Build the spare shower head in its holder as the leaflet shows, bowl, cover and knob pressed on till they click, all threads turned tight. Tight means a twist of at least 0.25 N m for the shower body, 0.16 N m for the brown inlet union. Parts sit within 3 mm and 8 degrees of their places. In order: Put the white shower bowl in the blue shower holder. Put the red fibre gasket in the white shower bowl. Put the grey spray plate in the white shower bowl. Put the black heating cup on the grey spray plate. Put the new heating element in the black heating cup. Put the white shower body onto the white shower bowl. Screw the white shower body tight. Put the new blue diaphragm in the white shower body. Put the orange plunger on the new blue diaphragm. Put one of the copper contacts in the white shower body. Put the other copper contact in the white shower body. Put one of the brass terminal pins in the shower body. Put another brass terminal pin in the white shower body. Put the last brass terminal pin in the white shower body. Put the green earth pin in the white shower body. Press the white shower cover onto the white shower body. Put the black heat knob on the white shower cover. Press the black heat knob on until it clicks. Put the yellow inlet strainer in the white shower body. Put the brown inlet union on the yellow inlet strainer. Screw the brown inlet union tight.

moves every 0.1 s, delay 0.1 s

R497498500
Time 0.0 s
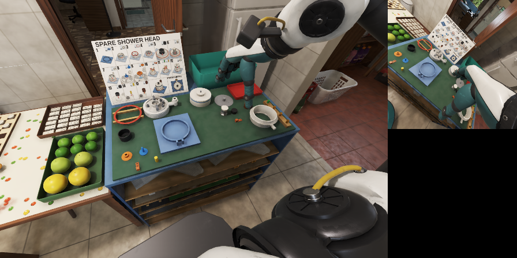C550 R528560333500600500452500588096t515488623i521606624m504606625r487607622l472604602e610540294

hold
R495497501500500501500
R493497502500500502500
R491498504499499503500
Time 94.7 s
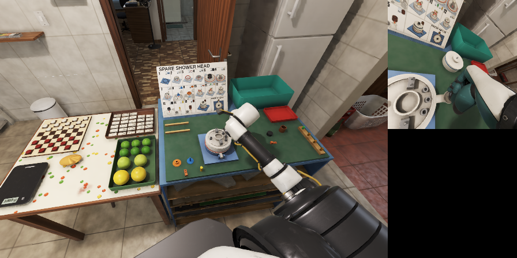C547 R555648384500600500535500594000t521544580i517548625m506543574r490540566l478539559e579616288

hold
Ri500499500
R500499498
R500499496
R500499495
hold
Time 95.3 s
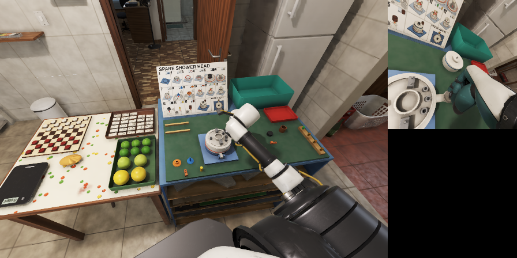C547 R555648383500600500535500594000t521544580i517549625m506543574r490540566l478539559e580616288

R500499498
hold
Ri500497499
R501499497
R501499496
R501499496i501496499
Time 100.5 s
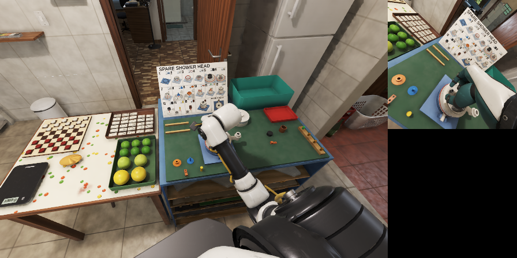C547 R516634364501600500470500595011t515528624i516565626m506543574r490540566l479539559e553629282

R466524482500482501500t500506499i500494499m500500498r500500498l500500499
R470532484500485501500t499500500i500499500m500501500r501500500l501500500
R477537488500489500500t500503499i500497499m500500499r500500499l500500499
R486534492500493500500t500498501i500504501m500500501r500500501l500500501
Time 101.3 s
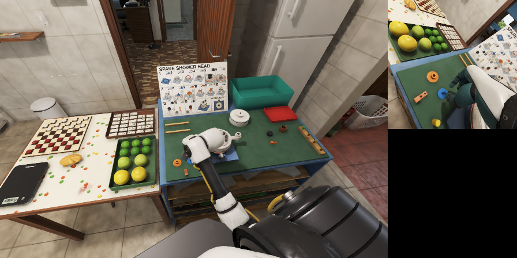C547 R497658355501600499437501578007t515531624i516562625m506543574r490540566l478539560e539634267

R499498499
hold
R499501500
R499505500
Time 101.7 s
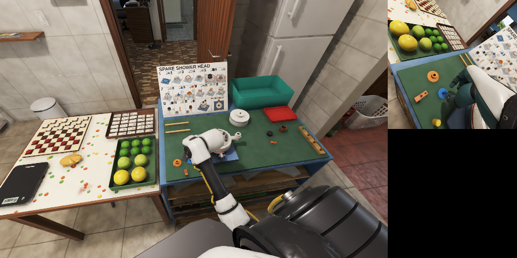C547 R497658355501600500437500577007t515531624i515563625m506543574r490540566l478539560e539635267

R499508500499500501500
R500509499
R500508499
R499507499
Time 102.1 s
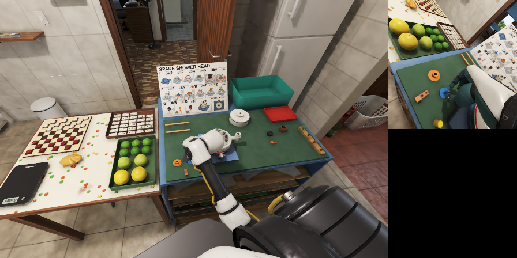C547 R497662355500600500437500577007t515531624i515563625m506543574r490540566l478539560e540635266

hold
hold
hold
Rt500505500i500496500
R499499499
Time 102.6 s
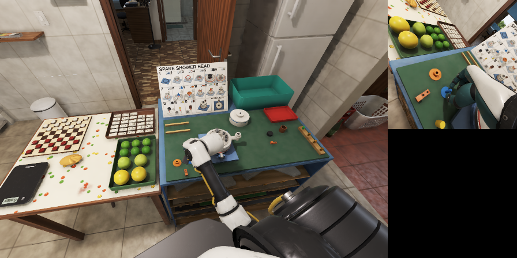C547 R497664355500600500437500577007t515531624i515563625m506543574r490540566l478539560e541635265

Ri501496500
Rt500504500i501495500
Rt500504500
Rt500504500i500495500
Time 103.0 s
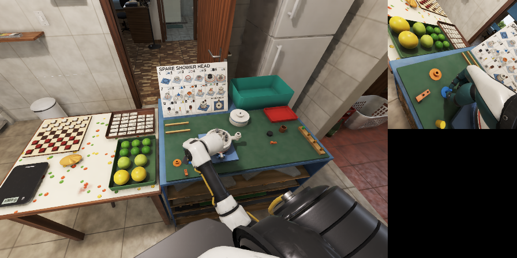C547 R497664355499600500437500577000t515536624i516558625m506543574r490540566l478539560e540635265

Rt500502499i500498499
Rt501505498i501494498m500500498r500500498l501500498
R499496500t501508497i502492497m500500497r500500497
R500486500i501492497l501500497
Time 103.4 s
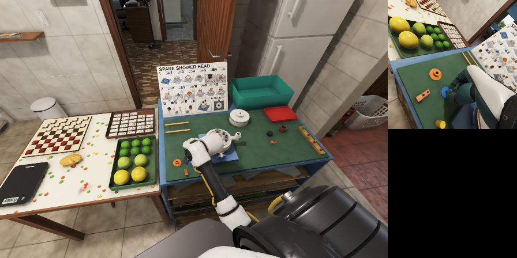C547 R497664355499600500437500577000t515537625i516556626m506543574r490540566l478539560e540635265

R501474501t501508497i501492497m500500497r500500497l501500497
R505463503m500500497r500500497
R511458506501500500500m500500497r500500497l501500498
R519459511m500500497r500500497l500500498
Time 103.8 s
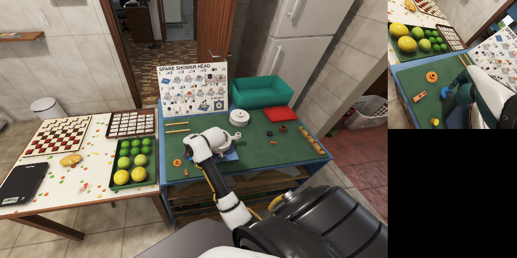C547 R498654355499600500437500577000t515537624i516555625m506544570r490540562l479539556e542634269

R526462516
R532469520m500500497r500501497l500500498
R536477522500500501500
R539483524501500501500m500500497l500501498
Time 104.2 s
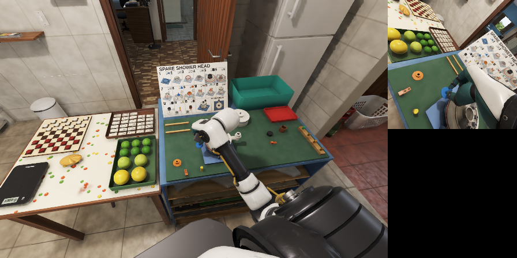C547 R510639362500600501437499577000t515537624i516555625m506544567r490540559l479539554e561627283

R539490523
R536497522m500501498r499501499
R529504519
R517511511m500501498l500501499
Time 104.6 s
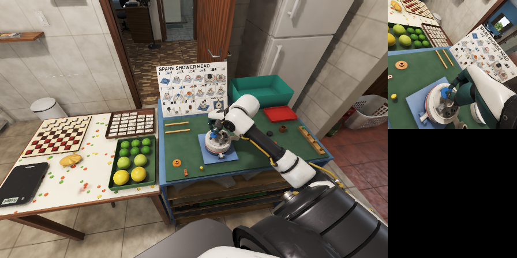C547 R524634371499600501437498577000t515537624i516555625m506544564r491541558l479540552e588607291

R508513505r500501499
R502508501
hold
hold
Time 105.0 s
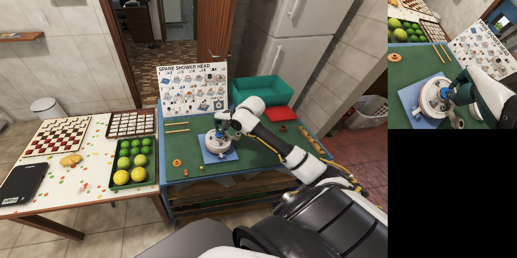C547 R531639376499600501437498577000t515537624i516555625m506545562r490542556l478541551e592604291

hold
R499500499501500501500
R499501499
R499502499501501501500
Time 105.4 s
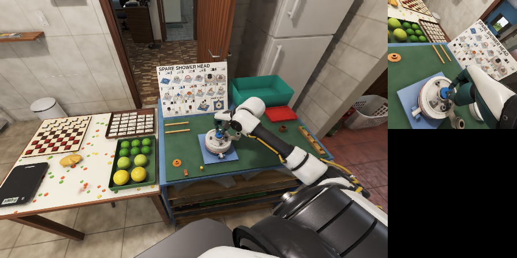C547 R531640376498600502437497577000t515537624i516555625m506545562r490542556l478541551e592603291

R499503499
R499504499
R499504500
R499503500
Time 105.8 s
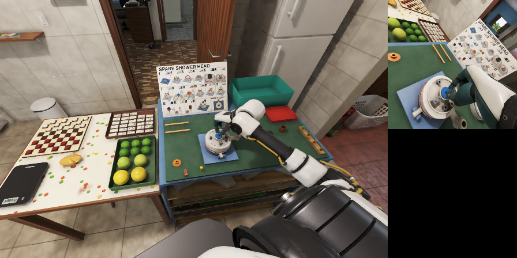C547 R531642376497600503438496578000t515537624i516555625m506545562r490542556l478541551e592604290

R498503500
R498503499
R499503499
R499504499
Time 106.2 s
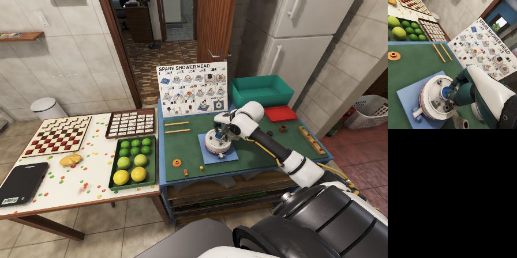C547 R531643376497600503438496578000t515537624i516555625m506545562r490542556l478541551e591606289

R499504500
R499502500
hold
R499499499
hold
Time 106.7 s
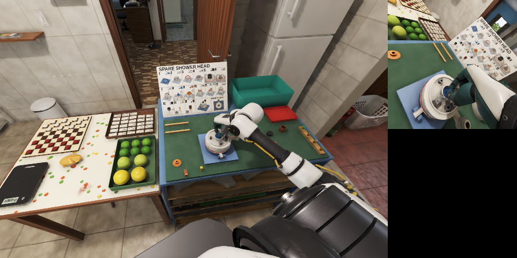C547 R531645376497600503437496578000t515537624i516555625m506545562r490542556l478541551e590607288

R499499500
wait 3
Rt500504499i500496499
Rt500501500i500499500
Rt500498500i500502500
Rt500496500i500504500
Rt500491500i499510500m500500502r500499502l500499501
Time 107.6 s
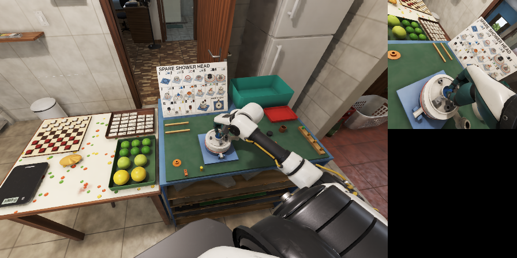C547 R531645376497600503437496578000t515536624i516556625m506545562r490542556l478541551e590607288

Rt500491500i499510500m500499505r500500504l500499503
Rt500494500i499507500m500497506r500499503
Rm500500505r500499506l501499506
R498493499m500500502r500499505
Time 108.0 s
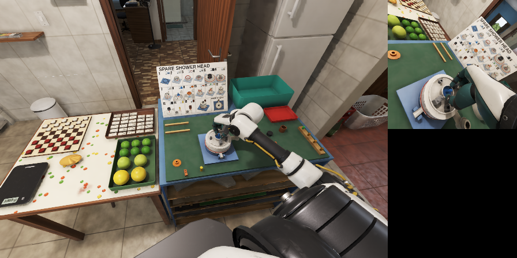C547 R531645376497600503438496578013t515527624i515566625m506544567r490542559l478540553e590607288

R498482498500499500500m500500502
R490475495500498500500m500500502r500500502l500500502
R474477488500497500500m500500502r500500502l500500502
R460485482500494500500m500500502
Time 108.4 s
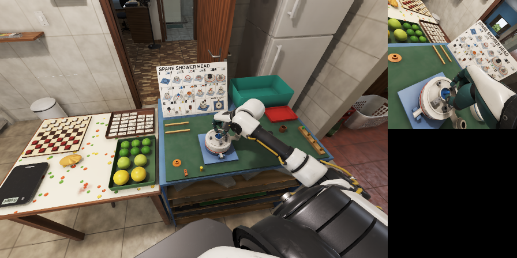C547 R530639375497600503436496577013t515527624i515567625m506543570r490541564l479539558e592604290

R453493479500491499500m500500502
R452499478499488499500m500500502
R452504478499485499500m500500502
R453509478499483498500m500500502
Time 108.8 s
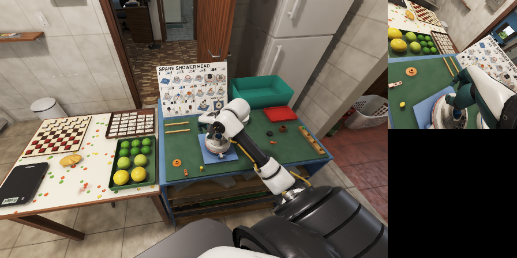C547 R511636366497600502427496568013t515527624i515567625m506543572r490540566l479539560e571621289

R454514478499482498500
R456520479500483499500
R460527481500486499500
R466533484500489499500
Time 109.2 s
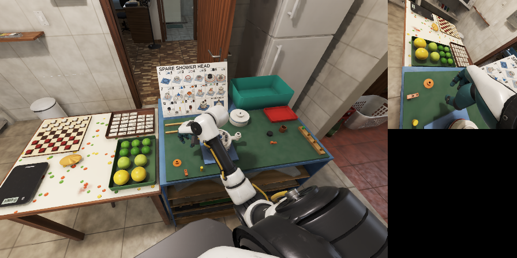C547 R492642357499600501412499548013t515527624i515567625m506543574r490540566l479539560e543630283

R476537488500492499500
R486535493500495500500
R494529496
R499518499500499500500
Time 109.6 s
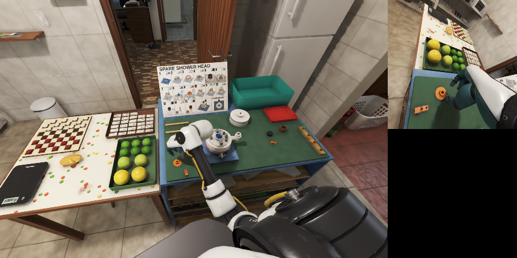C547 R482658352500600500407500536013t515527624i515567625m506543574r490540566l479539560e531632275

R500508499
hold
hold
hold
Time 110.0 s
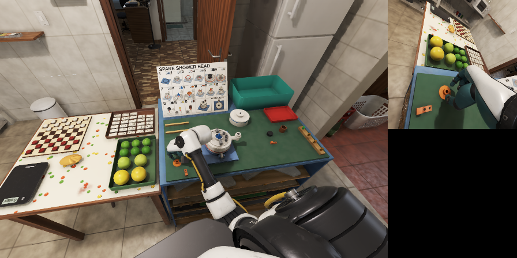C547 R481663352500600500406500535013t515527624i515567625m506543574r490540566l479539560e531633274

R499502499t500498500i500501500
R499505499
R499507498
R499507498501501500500
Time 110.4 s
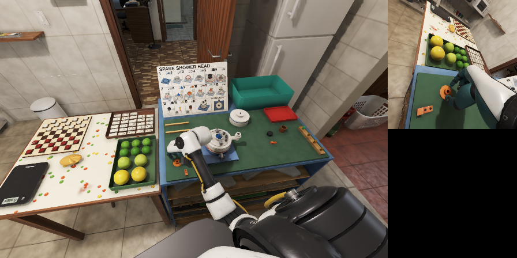C547 R481665352500600500406500535015t515525624i515568625m506543574r490540566l479539560e531633274

R499506499
R499503500
R499501500
hold
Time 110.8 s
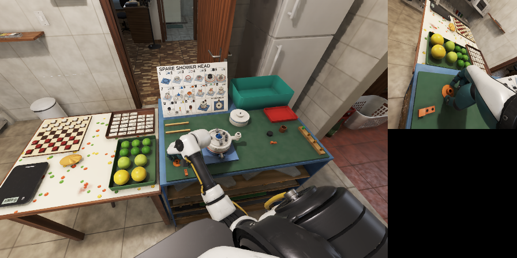C547 R481667352500600500407500536016t515525624i515568625m506543574r490540566l479539560e531633273

R500499499
hold
Rt500504500i500495500
hold
Ri500495500
Rt500503500i500495500
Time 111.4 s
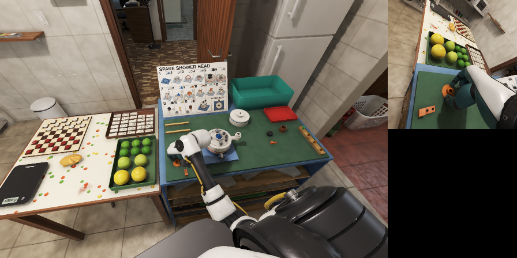C547 R481668352500600501407500536012t515527624i515565626m506543574r490540566l479539560e531633272

Rt500503501i499500500
hold
Rt500501500i500496499
R499499500t500505498i501491498m500500498r500500498l500500498
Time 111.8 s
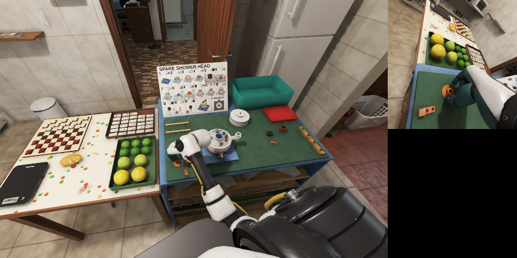C547 R481667352500600501407500536008t515530625i515563626m506543574r490540566l479539560e531633273

Rt501508497i502488497m500500497r500500497l501500497
Rm500500497
R499496499t501508498i501493498m500500497r500500497l501501497
R500486499m500500497r500500497
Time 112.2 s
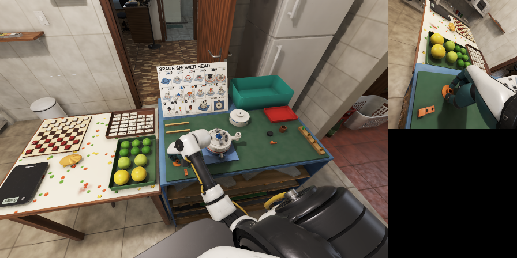C547 R481668352500600501407500536005t515531624i516558625m507543571r490540563l479539557e531633273

R501474500m500500497l500500498
R506462502m500500497r500500497l500500498
R512455505
R521455509m500500497r500501497l500501498
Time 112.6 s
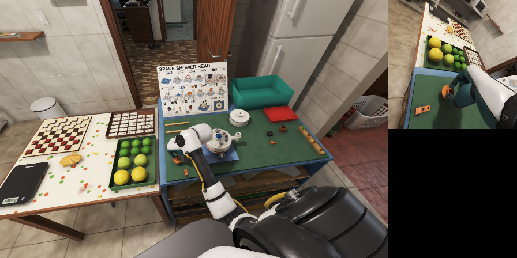C547 R482658353500600501407500536005t515531624i516558625m507543568r490540560l479540555e531633275

R529457513
R536465516
R541471519m500501498r500501498l500501498
R544477520
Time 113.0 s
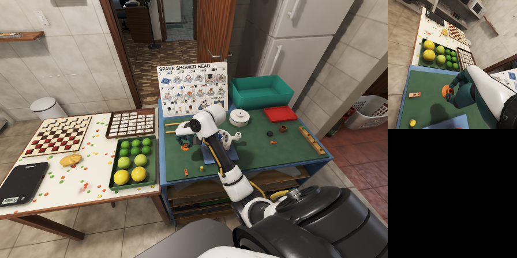C547 R494640358500600501407500536005t515531624i516558625m507544565r490541558l479541553e548628288

R545482520
R546489521m500501499r499501499
R546494521
R544500520
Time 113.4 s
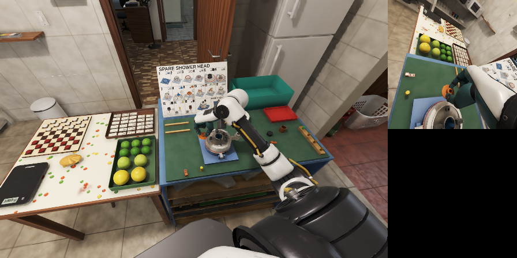C547 R514633367500600501407500536006t515531624i516558625m507545564r490542556l478542551e577612297

R539506518
R526513512500499500500
R512516506
R503510502500500500500
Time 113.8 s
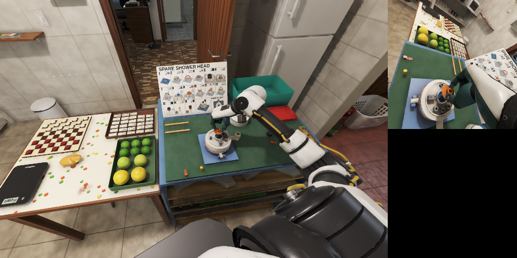C547 R530636375500600500406500535006t515531624i516558625m507545563r490543556l478542551e590599299

hold
hold
hold
hold
R499499499
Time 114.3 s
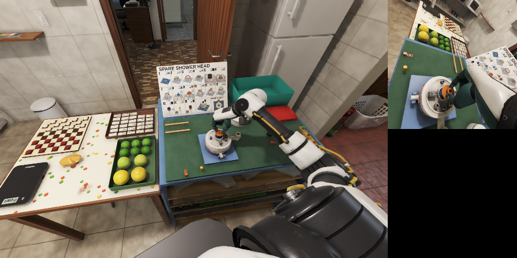C547 R531639376500600500406500535006t515531624i516558625m507545563r490543556l478542551e590600298

R499500499500500501500
R499501499
R499502499499500501500
R498503499
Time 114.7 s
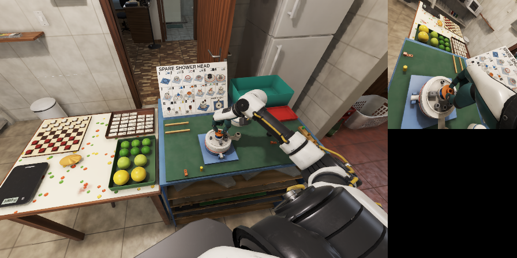C547 R531640375499600500406499535006t515531624i516558625m507545563r490543556l478542551e590600298

R499504499
R499504499
R499504499
R499503500
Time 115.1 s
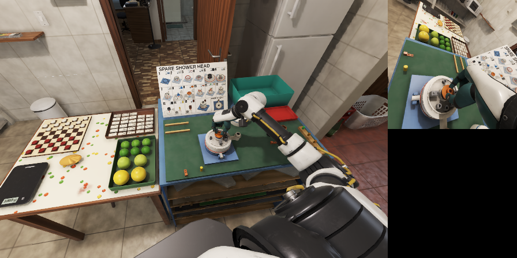C547 R531642375498600499407499535006t515531624i516558625m507545563r490543556l478542551e589601298

R499503500
R499503499
R500504499
R500503499
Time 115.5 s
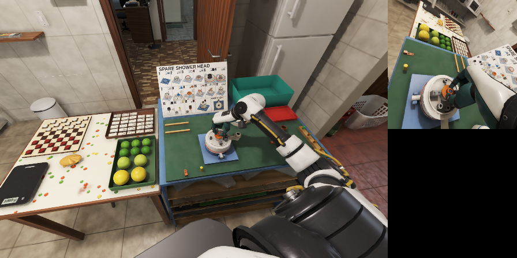C547 R531644375498600499406498535006t515531624i516558625m507545563r490543556l478542551e588603297

hold
R499498499
hold
hold
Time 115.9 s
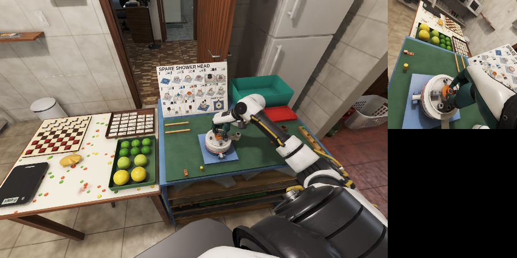C547 R531644375498600499406499535006t515531624i516559625m507545563r490543556l478542551e588603297

hold
hold
hold
Rt501504499i500496499
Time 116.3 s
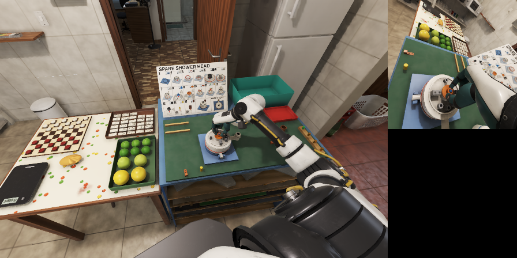C547 R531644375498600499406499535006t515531624i516559625m507545563r490543556l478542551e588603297

Rt500501500i500499500
Rt500498500i500502500
Rt500496500i500504500
Rt500494500i499508500m500500502r500499502l500499501
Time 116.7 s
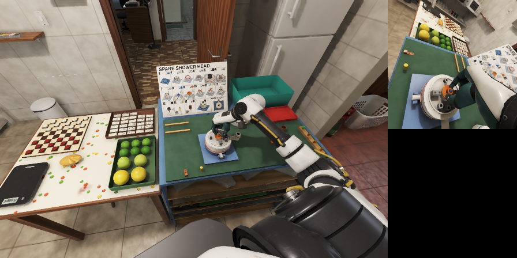C547 R531644375498600499406499535008t515530624i516560625m507545563r490543556l478542551e588603297

Rm500498504r500499504l500499504
Rt500498500m500498508l500499503
Rm500499504r500499506l501499505
R499493499t500501500l500500503
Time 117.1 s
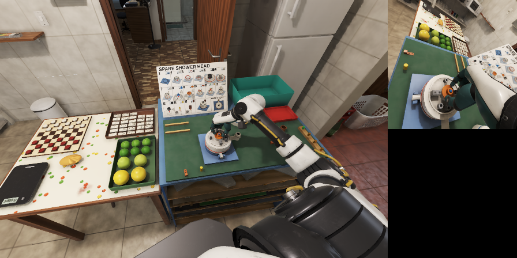C547 R531644375498600499406499535016t515525624i515568626m507543569r490541560l478540554e588603297

R498482498m499500502r500500504l500500503
R492476492500499500500r500500502l500500502
R479478479500496500500r500500502
R469486467500493500500m500500502
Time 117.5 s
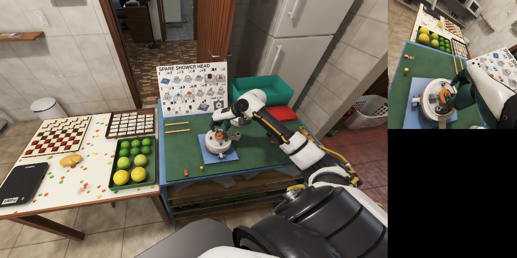C547 R529637373498600499406499534015t515526624i515568626m506543571r490541564l478540558e590600298

R463493462500489499500m500500502r500500502l501500501
R462500461501486499500m500500502
R463505463500484500500m500500502
R465510465500482500500m500501502l500499501
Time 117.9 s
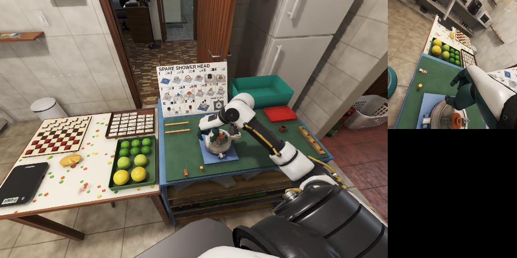C547 R514636357499600500402499518015t515526624i515568626m506543573r490541566l479540559e585607295

R467514467500481500500
R468519468500482499500
R469527469500484499500
R474533473500487500500
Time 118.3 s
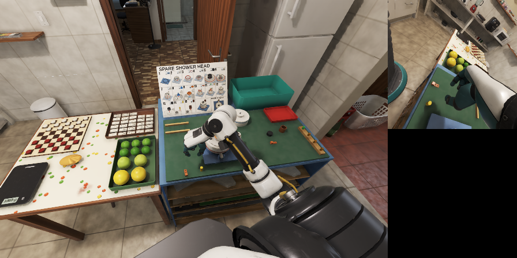C547 R500644343500600500400500491015t515526624i515568626m506544574r490541566l478539560e565623288

R482537481500491500500
R489536488500494499500
R495530494
R498520498501499500500
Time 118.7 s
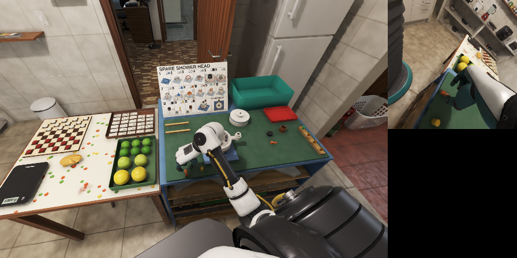C547 R493659336500600500402500478015t515526624i515568626m506544574r490541566l478539560e549632277

hold
R499501499
R499499499500500500500
hold
